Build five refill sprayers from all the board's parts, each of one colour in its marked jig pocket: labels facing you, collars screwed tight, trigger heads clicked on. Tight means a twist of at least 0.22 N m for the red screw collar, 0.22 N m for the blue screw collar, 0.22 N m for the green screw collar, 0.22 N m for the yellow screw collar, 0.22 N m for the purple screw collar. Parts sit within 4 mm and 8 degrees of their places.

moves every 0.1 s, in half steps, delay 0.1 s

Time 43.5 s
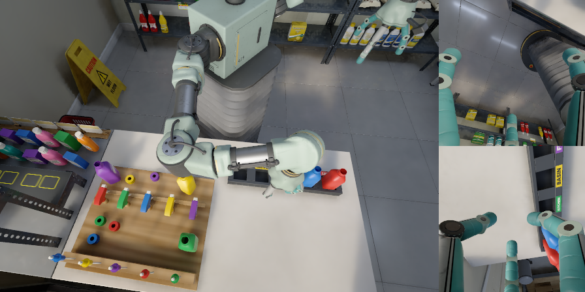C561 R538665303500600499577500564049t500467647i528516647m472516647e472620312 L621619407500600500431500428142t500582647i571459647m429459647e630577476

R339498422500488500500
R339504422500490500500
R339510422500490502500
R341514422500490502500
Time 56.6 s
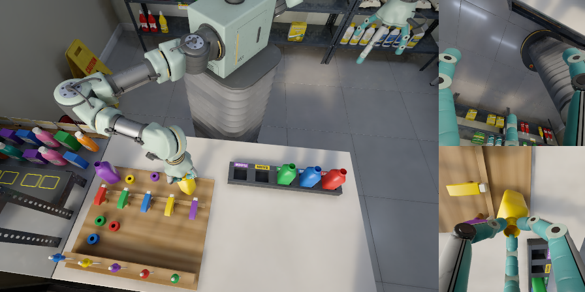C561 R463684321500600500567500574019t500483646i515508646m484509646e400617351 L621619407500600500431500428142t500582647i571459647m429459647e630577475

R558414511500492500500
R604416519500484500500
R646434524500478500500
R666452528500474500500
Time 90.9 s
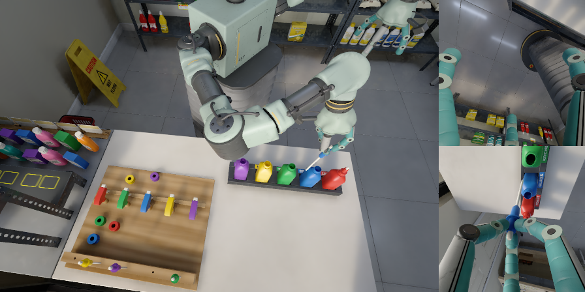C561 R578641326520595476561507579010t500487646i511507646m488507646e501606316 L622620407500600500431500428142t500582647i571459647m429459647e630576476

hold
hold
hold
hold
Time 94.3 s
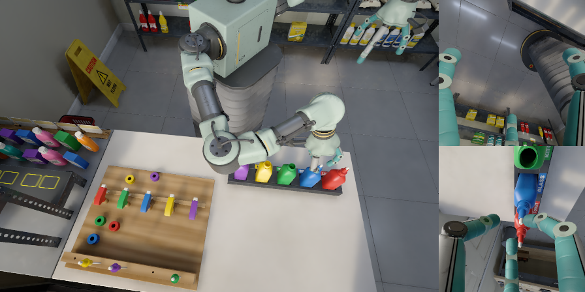C561 R577666324527594478561501579041t500471647i524515647m475514646e498625315 L622620408500600500431500428142t500582647i571459647m429459647e630576476

R337496432506536504500
R335504428506536506500i501500500
R337506424506536506500
R341506422506536506500
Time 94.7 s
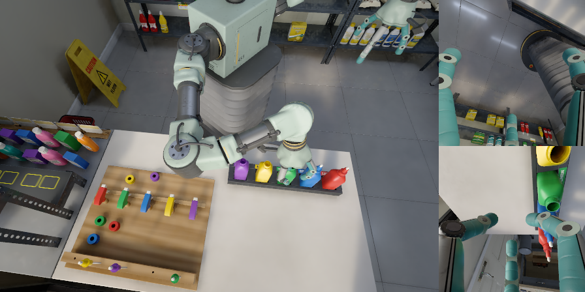C561 R551665312520595477575500566046t500469647i527516647m473515646e475624312 L621619407500600500431500428142t500582647i571459647m429459647e630576476

R345506414506536506500
R349506408508536504500
R351506402508536504500
R355506396508538504500
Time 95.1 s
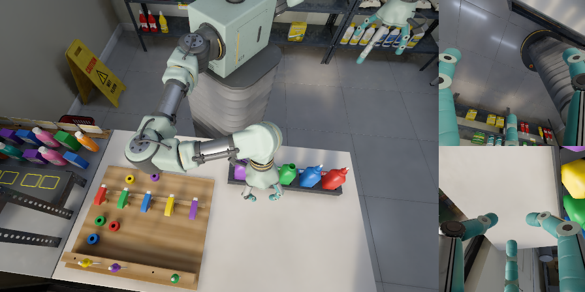C561 R526667298513596477587500549046t500469647i527516647m473515646e452624315 L621619407500600500431500428142t500582647i571459647m429459647e630576476

R360504392506538504500
R362504388506538504500
R364506386506536504500
R366504382506536502500
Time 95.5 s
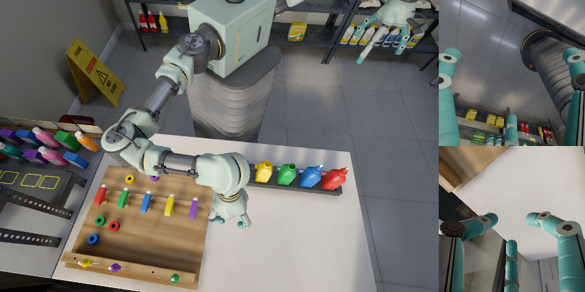C561 R503668280507598480595500530046t500469647i527516647m473515646e436623320 L621619407500600500431500428142t500582647i571459647m429459647e630576475

R368504380506536502500
R372504380506536502500
R378504382506536502500
R388504390506532502500
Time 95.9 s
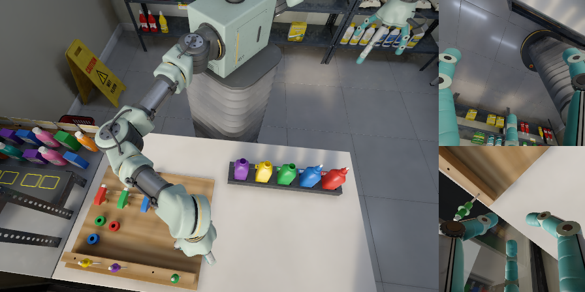C561 R481670260502599483599500510046t500469647i527516647m473515646e432622322 L621619407500600500431500428142t500582647i571459647m429459647e630577475

R405502407504528500500
R429502431502520500500
R459498459500512500500
R480496482498506502500
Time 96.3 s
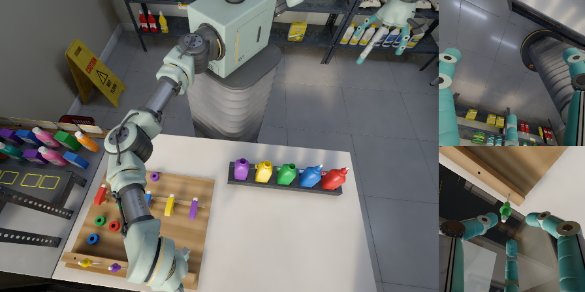C561 R465671245500599486600499495046t500469647i527516647m473515646e439622319 L621620407500600500431500428142t500582647i571459647m429459647e630577476

hold
hold
hold
hold
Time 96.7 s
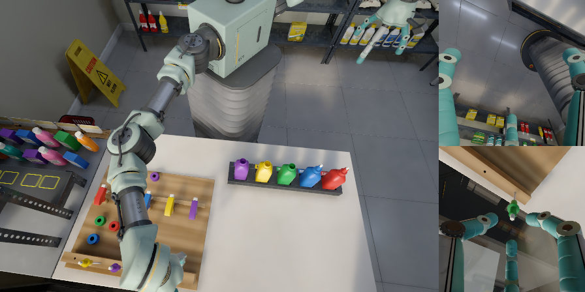C561 R464671243499599486600500493046t500469647i527516647m473515646e441622318 L621619407500600500431500428142t500582647i571459647m429459647e630577476

hold
hold
R504496504
R506496504
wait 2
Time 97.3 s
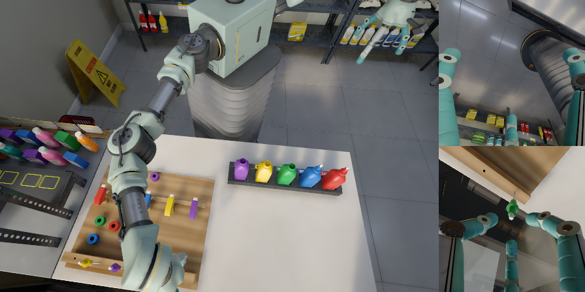C561 R464671243499599486600500493046t500469647i527516647m473515646e442622318 L621619407500600500431500428142t500582647i571459647m429459647e630577476

hold
R500498504t500501500i499499500
R498514504502500500500t500509500i492495500m507496501
R494532504504502500500t500512500i489494500m510495500
R494544504t500512500i489494500m510495500
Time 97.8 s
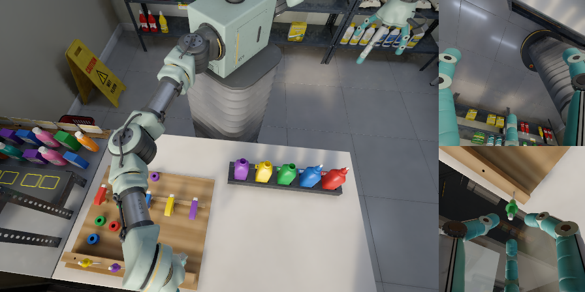C561 R465672243499599486600500493038t500474647i523513647m476514647e442622318 L621619407500600500431500428142t500582647i571459647m429459647e630577476

R494546502t500512500i489494500m511494500
R498536502502500500500t500502499i498499499m502499499
R498526502t500505498i493496497m507496497
R500514504t500504500i496498500m505497500
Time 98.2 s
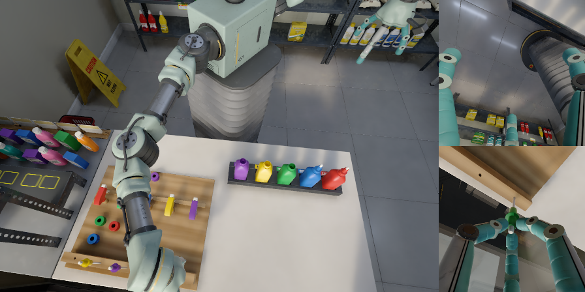C561 R464679243499599488600500493016t500485646i514508646m485509646e443625318 L621619407500600500431500428142t500582647i571459647m429459647e630577476

R500506504t500503501i497498501m502498501
Rt500499500i501500500m499501500
Rt500501498i496498497m504498497
Rt500505496i492496494m508495494
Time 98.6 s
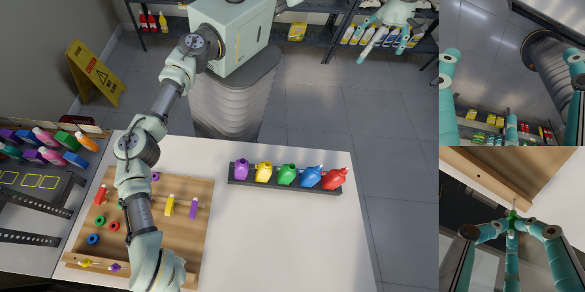C561 R464681243499599488600500493012t500486647i512507647m487508646e443626317 L621619407500600500431500428142t500582647i571459647m429459647e630577476

Rt500507496i491495494m509495494
R500498504t500507497i491495495m509495495
hold
Ri492496496
hold
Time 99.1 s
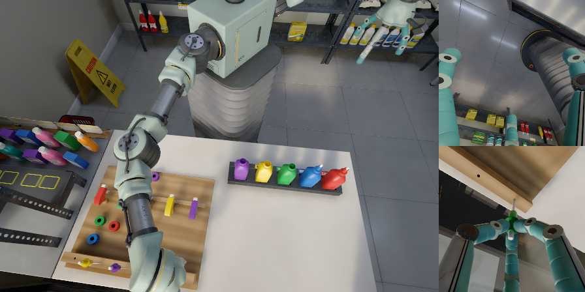C561 R464681243499599488600500493009t500488645i510506645m488507645e443626317 L621619407500600500431500428142t500582647i571459647m429459647e630577476

hold
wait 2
R500460504
R500422504
R504374506
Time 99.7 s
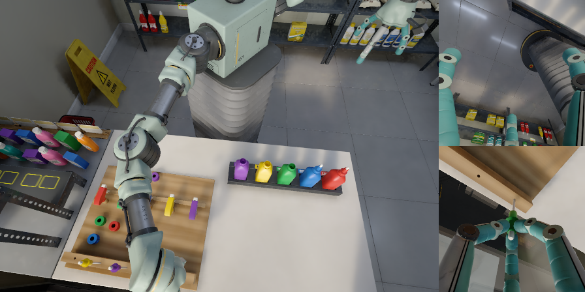C561 R464681243499599488600500493009t500488645i510506645m488507645e444625317 L621619407500600500431500428142t500582647i571459647m429459647e630577476

R512348514500496500500
R534340534500490500500
R557348557500484500500e500426506
R587376581500476500500e490438510
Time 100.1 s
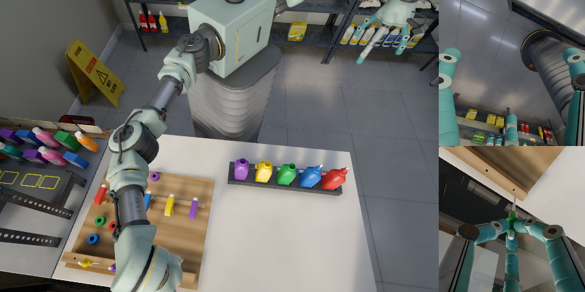C561 R465659244499599488600500495009t500488645i510506645m488507645e445616317 L621619407500600500431500428142t500582647i571459647m429459647e630577476

R607406600502472500500e490452510
R620436614502466502500e498468506
R628454620504464502500
R632468624504464502500
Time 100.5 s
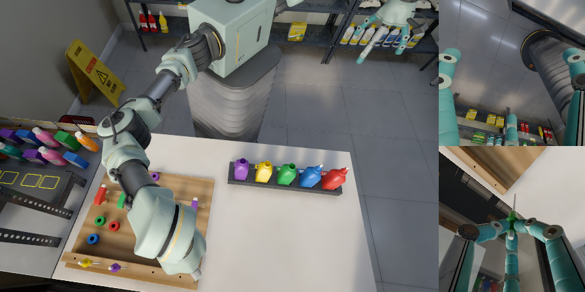C561 R481642258501599488600500509009t500488645i510506645m488507645e442607319 L621619407500600500431500428142t500582647i571459647m429459647e630576476

R634474624504464500500
R636480626502462500500
R636486626502462500500
R636492626502462500500
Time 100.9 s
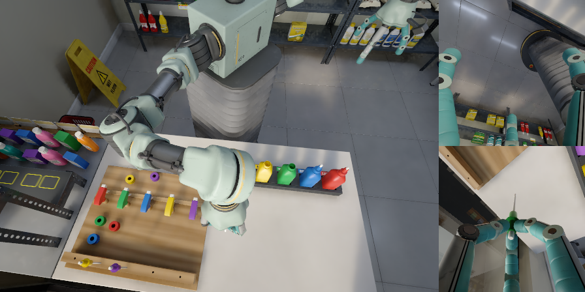C561 R503637277502599489596501529009t500488645i510506645m488507645e446605318 L621619407500600500431500428142t500582647i571459647m429459647e630577475

R636496624504462500500
R636500624504462500500
R636504624502462500500
R634506624502462500500
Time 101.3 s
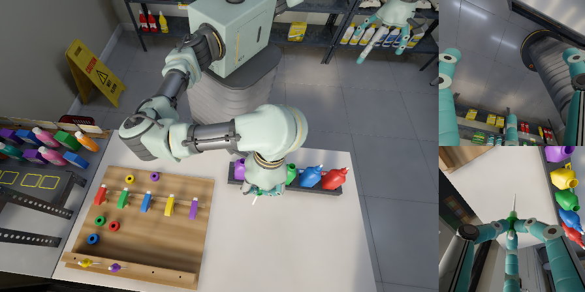C561 R525636297503599491587502549009t500488645i510506645m488507645e459603315 L621619407500600500431500428142t500582647i571459647m429459647e630577475

R632508624502464500500
R628510620502464500500i493495496m510496495
R620510612502466500500
R601508593502472500500
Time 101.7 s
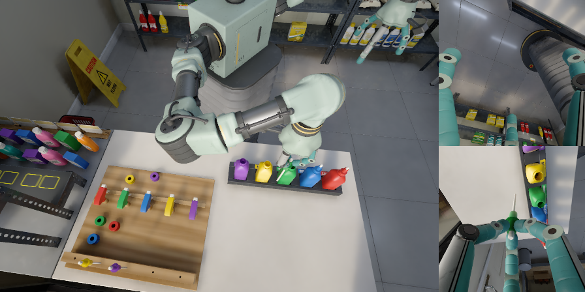C561 R547638316505600492575502566009t500488645i510506645m488507645e479603313 L621619407500600500431500428142t500582647i571459647m429459647e630576475

R577506573500478500500
R545504545
hold
R504498508
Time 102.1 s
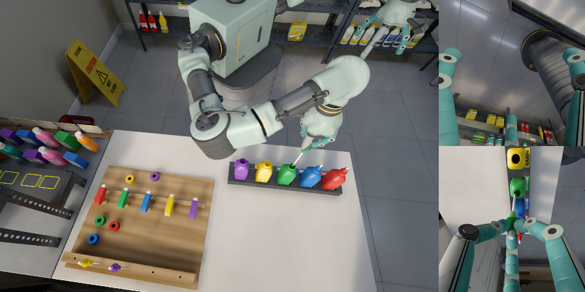C561 R562640329505600493565502576009t500488645i510506645m488507645e495603315 L622620407500600500431500428142t500582647i571459647m429459647e630576476

hold
hold
hold
hold
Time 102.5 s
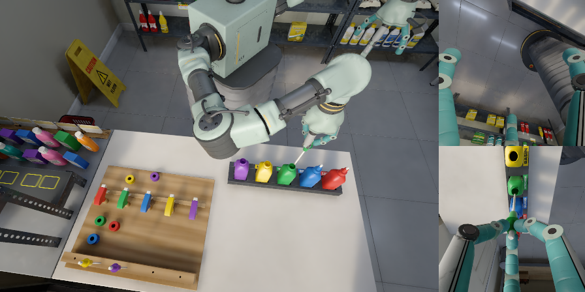C561 R563640330505600493565502576009t500488645i510506645m488507645e496603316 L621619407500600500431500428142t500582647i571459647m429459647e630576476

hold
R494498502
hold
hold
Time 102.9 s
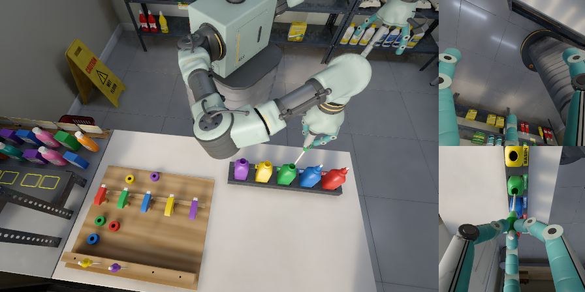C561 R563640330505600493565502576009t500488645i510506645m488507645e495603316 L621620407500600500431500428142t500582647i571459647m429459647e630577476

hold
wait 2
R498504500502500500500
R498516500504500502500
R496538500
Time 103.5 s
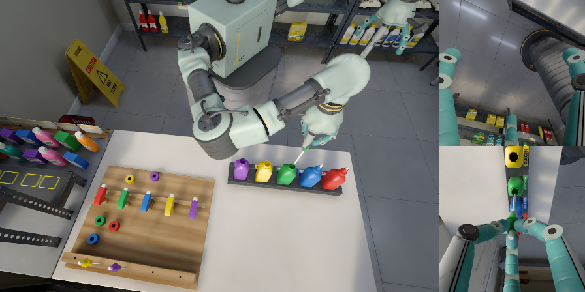C561 R562640330505600493565502576009t500488645i510506645m488507645e495603315 L621620407500600500431500428142t500582647i571459647m429459647e630576476

R496558500
R496580502
R498594502
R498602502
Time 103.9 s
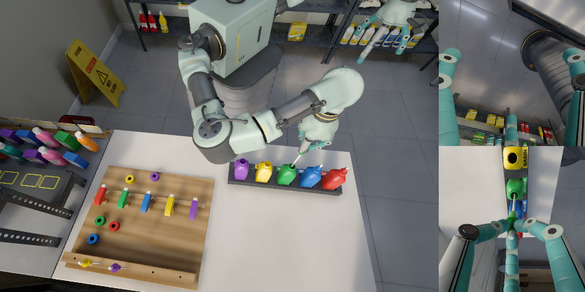C561 R562648330504600495565501576009t500488645i510506645m488507645e495609314 L621619407500600500431500428142t500582647i571459647m429459647e630577476

R498604502
R498602502
R498600504
R498586504
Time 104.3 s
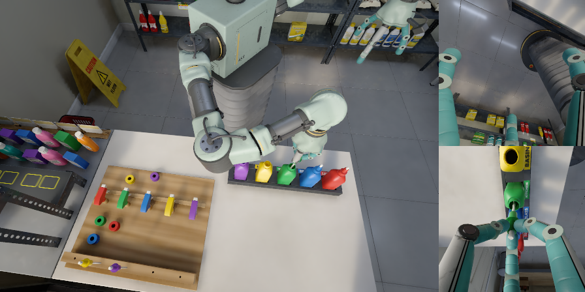C561 R562665330504600495565501576009t500488645i510506645m488507645e493621313 L621620407500600500431500428142t500582647i571459647m429459647e630577476

R498568504
R498540502
hold
hold
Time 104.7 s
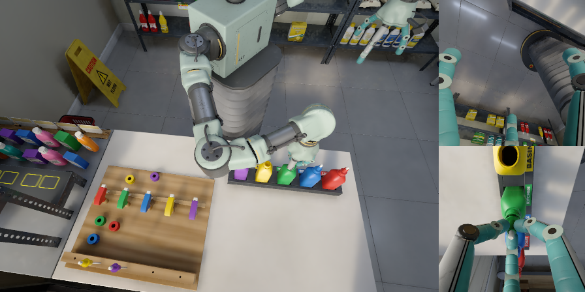C561 R562678330504600495565501576009t500488645i510506645m488507645e493629314 L621620407500600500431500428142t500582647i571459647m429459647e630577476

Ri492496496m509495495
hold
hold
Rt500503499i496498498m505497498
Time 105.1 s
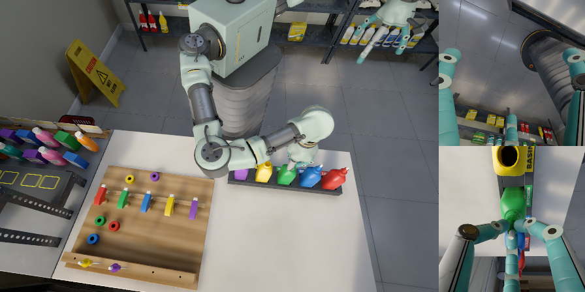C561 R562679330504600495565501576009t500488645i510506645m488507645e492630314 L621619407500600500431500428142t500582647i571459647m429459647e630576476

Rt500499500i500499500m501500500
R498496502t500498500i501501500m499501500
R498490502t500497500i502501500m498502500
R498464502t500497500i503502500m497502500
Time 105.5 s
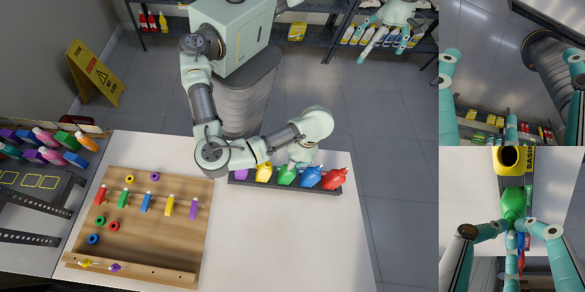C561 R562679330504600495565501576012t500486646i511507646m488507645e492630314 L621619407500600500431500428142t500582647i571459647m429459647e630577476

R494432498t500492500i508505500m492504500
R472400490498506498500t500486501i513508501m487507501
R442390477498512498500t500487501i512507501m489506501
R403416459498522498500
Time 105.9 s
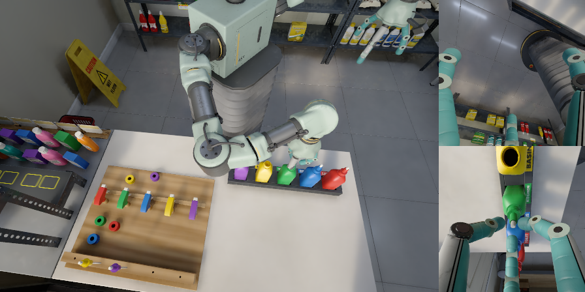C561 R561670329505600495565501576028t500478646i518511646m481511645e492624313 L621620407500600500431500428142t500582647i571459647m429459647e630577476

R371454444498530496500
R349488434496536496500
R341504430496538496500t500499500i501500500
R339510430496538498500
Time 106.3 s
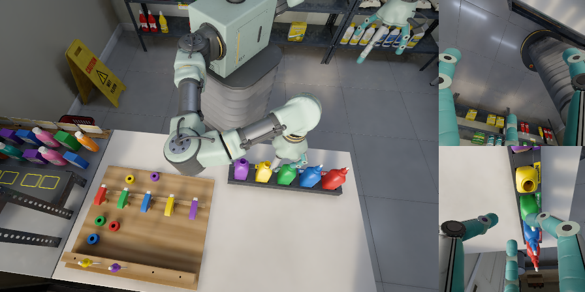C561 R544660321506600492575501566045t500470647i526515646m474515646e473619312 L621619408500600500431500428142t500582647i571459647m429459647e630577476

R341510432496536498500
R341510434494536498500
R343508434494536498500
R343508434494538498500
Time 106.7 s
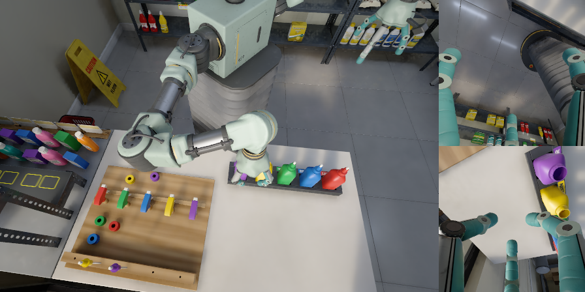C561 R514662308506599488589500546046t500469647i527515647m474515646e439620319 L621619407500600500431500428142t500582647i571459647m429459647e630577475

R343508432494538498500
R341510432494538500500
R341510432494538500500
R343510432492538500500
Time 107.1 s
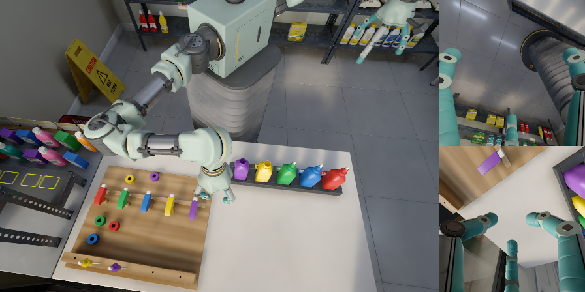C561 R492664298505599485596500529046t500469647i527515647m474515646e423620328 L621619407500600500431500428142t500582647i571459647m429459647e630577475

R343508434492538500500
R343508434492536500500
R343508432492536500500
R343508432494536502500
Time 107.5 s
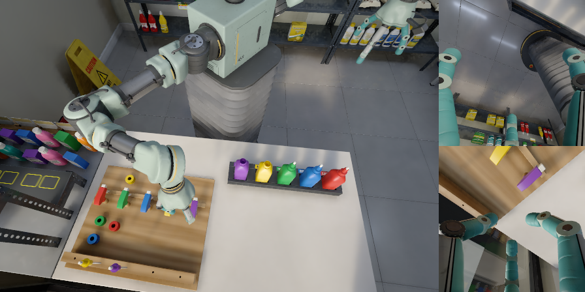C561 R466666286501598480600500508046t500469647i527515647m474515646e409618340 L621619407500600500431500428142t500582647i571459647m429459647e630577475

R343508432492538502500
R343508432492538502500e480502524
R343510432492538502500
R343508432492538502500
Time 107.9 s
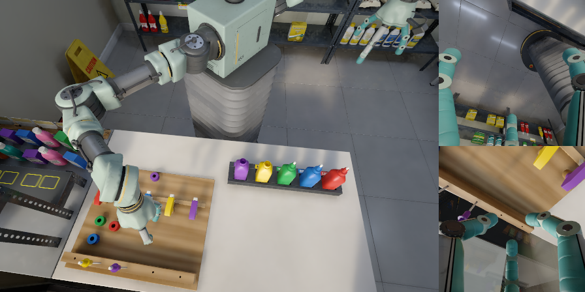C561 R440668274497597477599500487046t500469647i527515647m474515646e403616347 L621619407500600500431500428142t500582647i571459647m429459647e630577475

R345508434494538502500
R351508436494536502500
R363506440494532504500
R387506450494528504500
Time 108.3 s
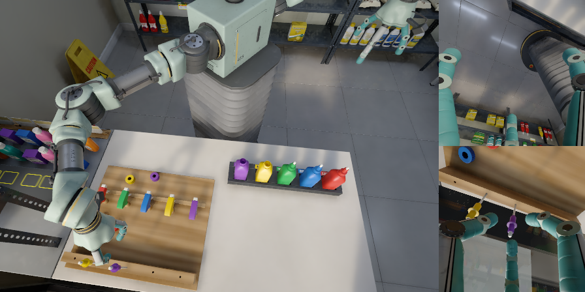C561 R414670263491597476594500467046t500469647i527515647m474515646e404616346 L621619407500600500431500428142t500582647i571459647m429459647e630577475

R413502463494522504500
R448500477
hold
hold
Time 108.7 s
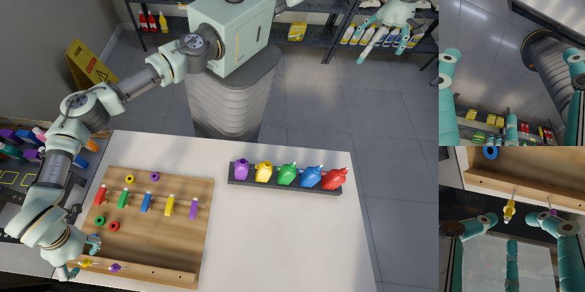C561 R398671255487596475589500454046t500469647i527515647m474515646e408617341 L621619407500600500431500428142t500582647i571459647m429459647e630577475

hold
hold
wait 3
R502496504
hold
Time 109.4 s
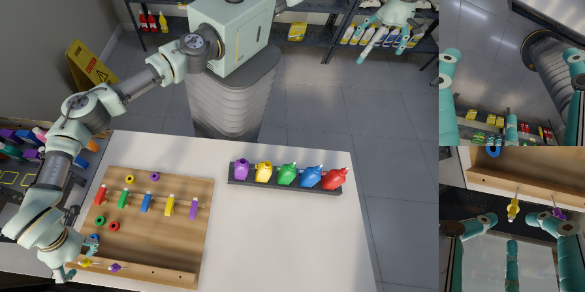C561 R397671254486596474589500454046t500469647i527515647m474515646e408618340 L621619407500600500431500428142t500582647i571459647m429459647e630577475

hold
hold
R498512502502500498500t500509500i493496500m507496500
R494530500t500512500i490494500m510494500
R494542496t500512500i490494500m510494500
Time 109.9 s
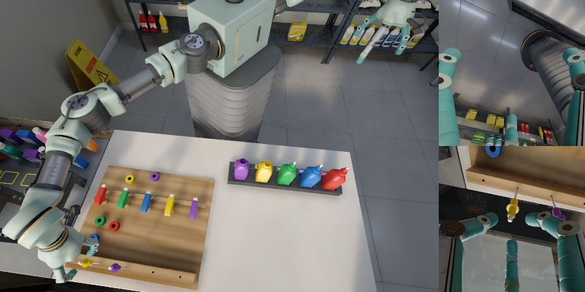C561 R397672255486596474589500454043t500471647i526515647m475515646e408618340 L621619407500600500431500428142t500582647i571459647m429459647e630577475

R494544494t500512500i489494500m510494500
R496534496t500502499i498499499m502499499
R496524498500502500500t500505498i494496497m506496497
Rt500504500i495497500m504498500
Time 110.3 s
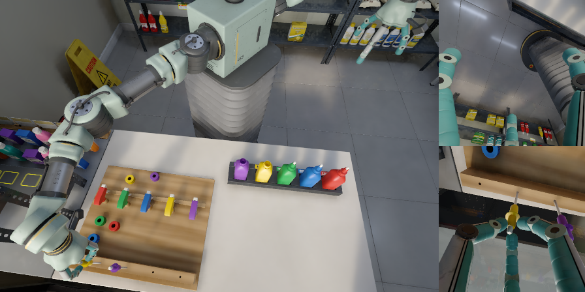C561 R396679253487596475589500454016t500485647i514508647m486508646e410619338 L621619407500600500431500428142t500582647i571459647m429459647e630577475

R498504502t500503501i497499501m502499501
Rt500498501i502501501m498501501
Rt500501498i498499498m503498498
Rt500505496i494496495m508495495
